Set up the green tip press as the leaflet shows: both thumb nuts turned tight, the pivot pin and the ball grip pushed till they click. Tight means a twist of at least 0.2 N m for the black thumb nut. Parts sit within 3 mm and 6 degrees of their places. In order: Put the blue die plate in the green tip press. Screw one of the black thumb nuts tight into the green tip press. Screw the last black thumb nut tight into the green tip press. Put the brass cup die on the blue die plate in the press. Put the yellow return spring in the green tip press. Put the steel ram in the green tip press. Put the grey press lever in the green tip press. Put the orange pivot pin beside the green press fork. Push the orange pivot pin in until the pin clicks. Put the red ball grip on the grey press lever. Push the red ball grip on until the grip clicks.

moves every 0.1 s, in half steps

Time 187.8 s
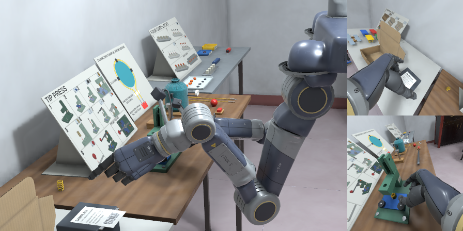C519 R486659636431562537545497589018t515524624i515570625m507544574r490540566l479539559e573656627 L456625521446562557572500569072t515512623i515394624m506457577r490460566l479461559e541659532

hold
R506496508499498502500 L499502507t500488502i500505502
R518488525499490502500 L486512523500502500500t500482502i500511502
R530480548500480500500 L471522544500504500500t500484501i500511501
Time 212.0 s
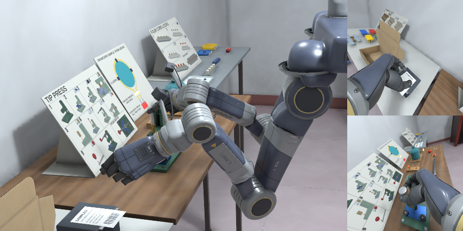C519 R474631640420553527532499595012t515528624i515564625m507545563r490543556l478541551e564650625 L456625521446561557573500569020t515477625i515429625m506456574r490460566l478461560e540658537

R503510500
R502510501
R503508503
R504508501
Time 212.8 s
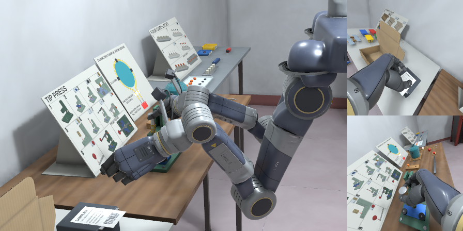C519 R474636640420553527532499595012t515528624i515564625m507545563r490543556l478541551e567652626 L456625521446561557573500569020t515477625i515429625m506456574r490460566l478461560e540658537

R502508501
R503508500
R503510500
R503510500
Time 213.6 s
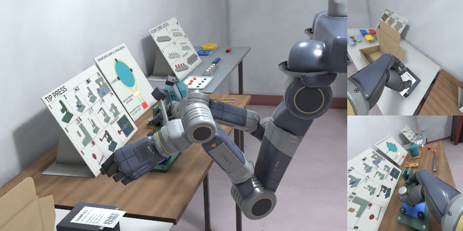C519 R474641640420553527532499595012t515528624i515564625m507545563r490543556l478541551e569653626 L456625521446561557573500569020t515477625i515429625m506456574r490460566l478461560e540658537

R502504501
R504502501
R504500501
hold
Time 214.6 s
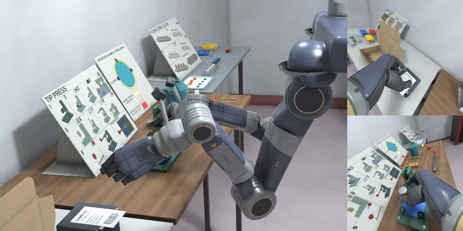C519 R474642640420553527532499595015t515526625i515567625m507545563r490543556l478541551e569654626 L456625521446561557573500569020t515477625i515429625m506456574r490460566l478461560e540658537

Rt500496500i500504500m500500501
Rt500492500i500508500m500499505r500499502l501498503
Rt500494500m500498507r500498506l500498505
Rm499498508r500499505l500499504
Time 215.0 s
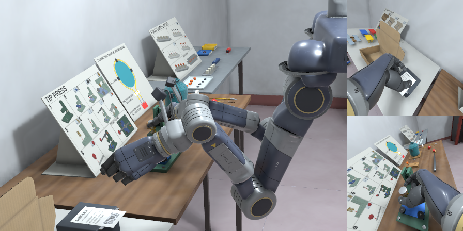C519 R474642640420553527532499595025t515519625i515574625m507544567r490542558l479540554e569654626 L456625521446561557573500569020t515477625i515429625m506456574r490460566l478461560e540658537

Rm499500506r500499503l500500502
Rr500498503l500500502
Rm500501502r500498503
R506498499r500499503
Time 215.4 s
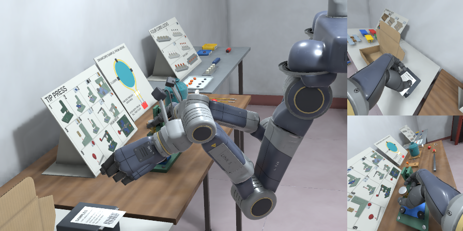C519 R474642640420553527532499595027t515518624i515575625m506544573r490539563l478539557e569654626 L456625521446561557573500569020t515477625i515429625m506456574r490460566l478461560e540658537

R513492497m500500501l501500502
R522486495r500501502
R530480491
R535478490l500500501
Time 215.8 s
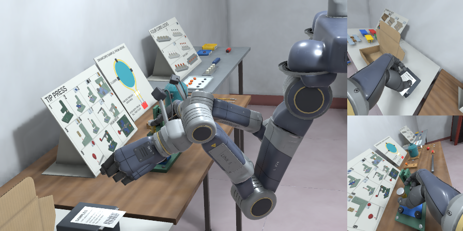C519 R478640639420553527532499595027t515518624i515575625m506544574r490540565l479539559e571655626 L456625521446561557573500569020t515477625i515429625m506456574r490460566l478461560e540658537

R532480490
R526482493
R519486495
R513492497
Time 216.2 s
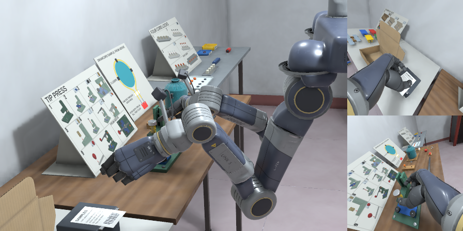C519 R484636637420553527531499595027t515518624i515575625m506544574r490540566l478539559e572655625 L456625521446561557573500569020t515477625i515429625m506456574r490460566l478461560e540658537

hold
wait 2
Rt500499500i500502500m500500501
Rt500492501i501510501m499500512
Rt500482501i504519501m498515536
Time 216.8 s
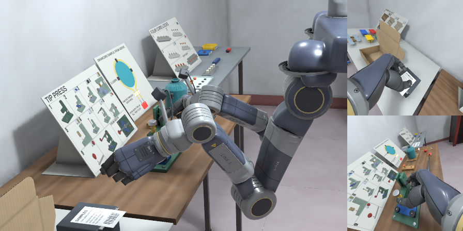C519 R484636637420553527532499595030t515516625i515579626m506543577r490540566l478539559e572655625 L456625521446561557573500569020t515477625i515429625m506456574r490460566l478461560e540658537

Rt500475499i506522500m498547548
Rt501478498i504517499m500559537
Ri505512497m502542515
Rm502524501
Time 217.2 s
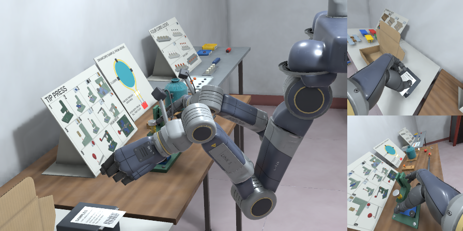C519 R484636637420553527532499595095t515489624i521602625m505597626r490540566l478539559e572655625 L456625521446561557573500569020t515477625i515429625m506456574r490460566l478461560e540658537

hold
Rt500499500
hold
R504494511498504499500t500512501i501495500m500492500
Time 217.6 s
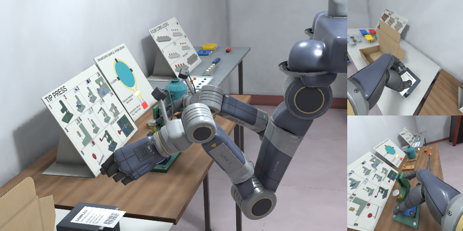C519 R484636637420553527532499595096t515488623i523602626m506606625r490540566l478539559e572655625 L456625521446561557573500569020t515477625i515429625m506456574r490460566l478461560e540658537

R504484529494512498500i501491500m500488500 L501498498500498500500
R503474552490518497500t500514501m500488500e464480509
R503464572487526494500i500496498m500488500e451470512 L501498498
R504460583485530493500t499505499i500494499m500488500e448462493
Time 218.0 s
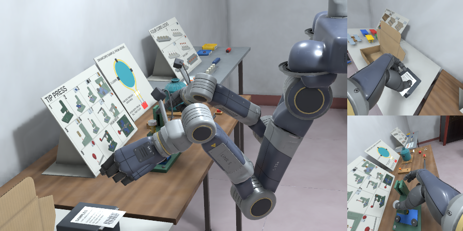C519 R485631648426558534544504590074t516503625i524592626m506592625r490540566l478539559e565651626 L456625520445562557572500569020t515477625i515429625m506456574r490460566l478461560e540658537

R505458585484532492500t499510499i500490499m500488500e449458476
R505464579484532492500t500511500i500488500m500488500e449454471
R508472574485532493500t500511500i500489500m500495500e452452473
R512482567485532493500t500504500i500495500m500495500e458454478
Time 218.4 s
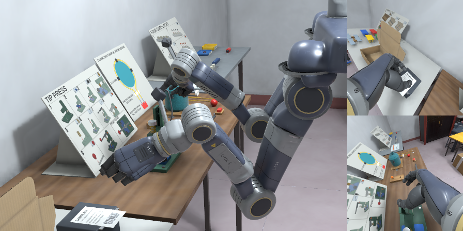C519 R485624664438566542563510577053t515512624i524581625m506579625r490540566l479539559e554641621 L456625520445562557572500569020t515477625i515429625m506456574r490460566l478461560e540658537

R518494559485532493500t500503500i500497500e464454481
R522504552485532493500t500499500m500499500e470458483
R525512544485532493500t500505500i500496500m500497500r500500499e475462490
R528518539485532493500t500501500i500499500m500499500r499500500e477466494
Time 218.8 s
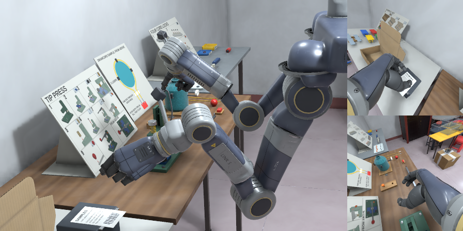C519 R490624676452574547580514558046t515516624i524577625m506576625r490540566l479539559e547632618 L456625520445561557572500569020t515477625i515429625m506456574r490460566l478461560e540658537

R530526536485532493500t501508499i500497499m500496499r500500499l500500499e479466491
R532532534485532493500t500499500i500501500m500501500r500500501l500500501e482466490
R533534530485530493500t500499500e482466493
R535538527485530493500e481466497
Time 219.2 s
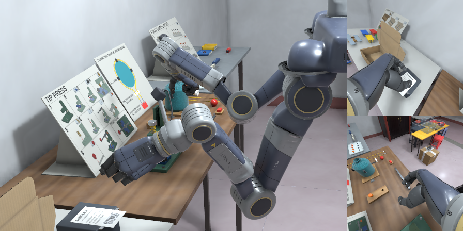C519 R498631685470583547593515533041t515519624i524575625m506575625r490540566l478539560e543625616 L456625520445561557572500569020t515477625i515429625m506456574r490460566l478461560e540658537

R535538527484532492500e481464505
R535538529484532492500e480460512
R535538529485532493500e480460517
R535538527485532493500e481462526
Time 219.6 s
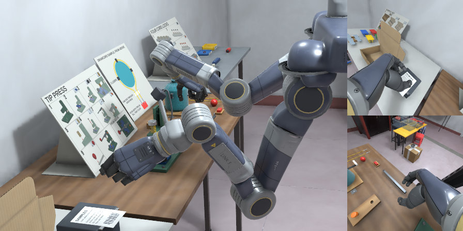C519 R505641691486590542599512507043t515518624i524575625m506576625r490540566l478539560e539617617 L456625520445561557572500569020t515477625i515429625m506456574r490460566l478461560e540658537

R537538528484532492500e482460534
R535538529484532492500e484458544
R534538528485530493500e487466554
R534542528487530494500e493480562
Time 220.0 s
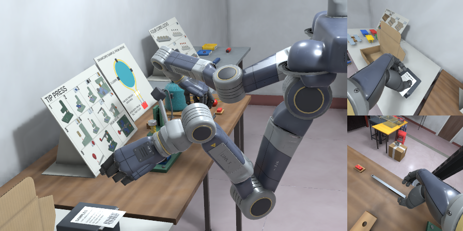C519 R513650696501595532598505482043t515518624i524575625m506576625r490540566l478539560e536609626 L456625520445561557572500569020t515477625i515429625m506456574r490460566l478461560e540658537

R533550530487528494500
R527554527490520497500
R517550517494508498500
R508538509
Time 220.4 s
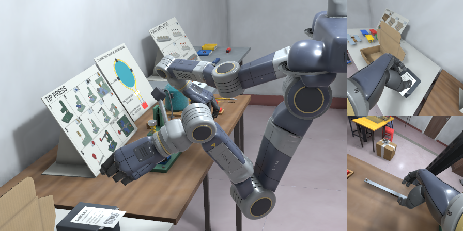C519 R519661702509597524595500468043t515518624i524575625m506576625r490540566l478539560e537610638 L456625521445562557572500569020t515477625i515429625m506456574r490460566l478461560e540658537

R505524507
R503512503
R503504500
hold
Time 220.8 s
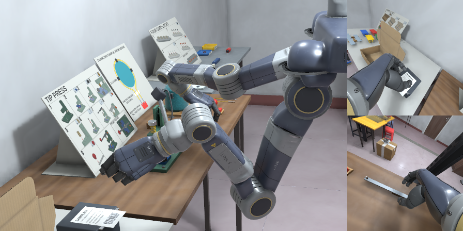C519 R519665702509597524595500468043t515518624i524575625m506576625r490540566l478539560e537611639 L456625520445562557572500569020t515477625i515429625m506456574r490460566l478461560e540658537

hold
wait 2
R500512503
R499526504502502501500
R502532507
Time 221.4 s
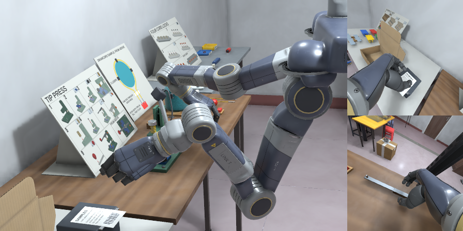C519 R519668703509597525594500467043t515518624i524575625m506576625r490540566l478539560e538612641 L456625520445562557572500569020t515477625i515429625m506456574r490460566l478461560e540658537

R504532508
R505524507
R505516504
hold
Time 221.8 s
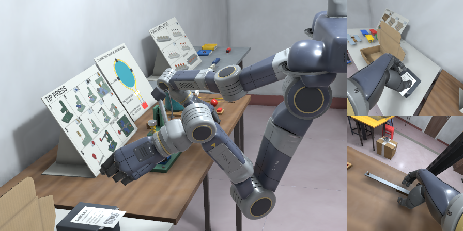C519 R519673704508596525594500467043t515518624i524575625m506576625r490540566l478539560e539614644 L456625521445562557572500569020t515477625i515429625m506456574r490460566l478461560e540658537

hold
hold
hold
Rt500504500i500496500m500496500
Rt500505500i500495500m500495500
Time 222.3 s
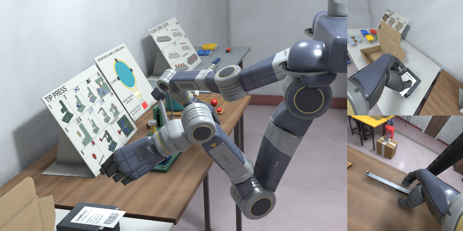C519 R519674704508597525594500467039t515519624i524574625m506574625r490540566l478539560e539614644 L456625520445562557572500569020t515477625i515429625m506456574r490460566l478461560e540658537

R503500500t500505500i500495500
Rt500504500i500495500m500495500
Rt500504500i500495500m500495500
Rt500504500i500495500m500495500
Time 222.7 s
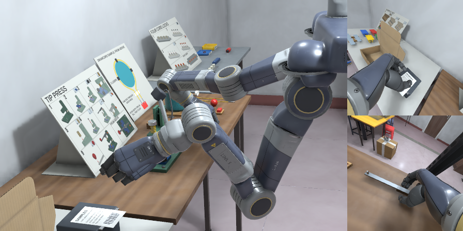C519 R519674705508596525594500467028t515525624i524567625m506568625r490540566l478539560e539614644 L456625520445562557572500569020t515477625i515429625m506456574r490460566l478461560e540658537

Rt500504500i500495500m500495500
Rt500504500i500495500m500495500
Rt500504500i500495500m500495500
Rt500505500i500495500m500495500
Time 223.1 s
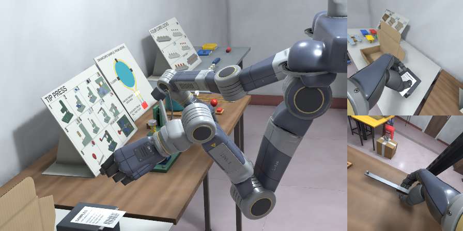C519 R519674705508596525594500467017t515529624i524561625m506562625r490540566l478539560e539614644 L456625520445562557572500569020t515477625i515429625m506456574r490460566l478461560e540658537

Rt500504500i500495500m500495500
Rt500505500i500495500m500495500
Rt500505500i500499500m501500500
Rt500503500
Rt500505499i499497499m500497499r500500499l501500499
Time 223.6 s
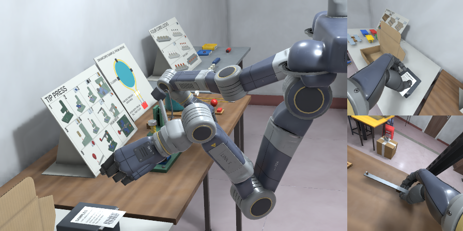C519 R519674705508596525594500467010t515534625i524559626m507559625r490540566l478539560e539614644 L456625520445562557572500569020t515477625i515429625m506456574r490460566l478461560e540658537

Rt500510497i499493498m499494498r500500497l501500497
Rt501514495i498491497m499492497
Rr500500497l501500497
Rt501515495i498491497m500492497r500500497l501500497
Rr500500497
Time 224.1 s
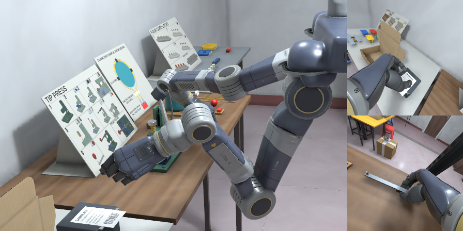C519 R519674705508596525594500467007t515535624i523557625m506557625r490540562l479539556e539614644 L456625521445562557572500569020t515477625i515429625m506456574r490460566l478461560e540658537

Rr500500497l500500498
Rr500500497l500500498
hold
R501498498r500501497l500501498
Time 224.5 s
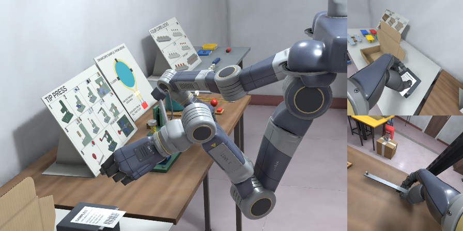C519 R519674705508596525594500467007t515534624i523556626m507557625r490540559l479540553e539614644 L456625520445562557572500569020t515477625i515429625m506456574r490460566l478461560e540658537

hold
hold
Rr499501499l500501499
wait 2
R501486498r500502499l500501499
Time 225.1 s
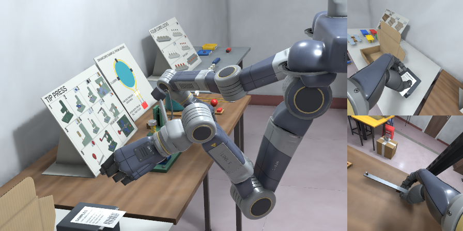C519 R519674704508597525594500467007t515534624i523556625m507557625r490541557l478541551e539614644 L456625521445562557572500569020t515477625i515429625m506456574r490460566l478461560e540658537

R500474497499498502500
R494464492499484502500e490486471
R487460484496470502500
R483460480493464502500
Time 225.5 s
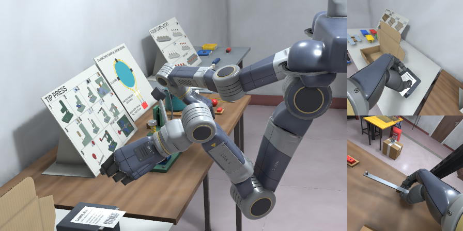C519 R516666702503597523598501482007t515534624i523556625m507557626r490543556l478542551e537612637 L456625521445562557572500569020t515477625i515429625m506456574r490460566l478461560e540658537

R484462482493464502500
R486464483493464502500
R484466484493464502500
R483466483495464503500
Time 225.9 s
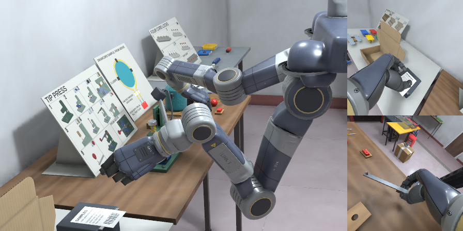C519 R512659698496598518600502510007t515534624i523556625m507557626r490543556l478542551e537612628 L456625520445562557572500569020t515477625i515429625m506456574r490460566l478461560e540658537

R483466483495464503500
R483466483493464502500
R484466484493464502500e499488470
R484466484495464503500e500488469
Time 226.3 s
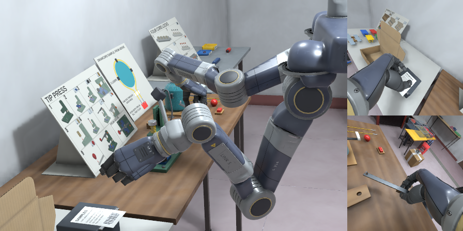C519 R507652694490599510593506537007t515534624i523556625m507557626r490543556l478542551e537611620 L456625520445562557572500569020t515477625i515429625m506456574r490460566l478461560e539658537

R483466483495464503500e501488470
R482466485493464502500
R482466485493464502500
R483466486495464503500
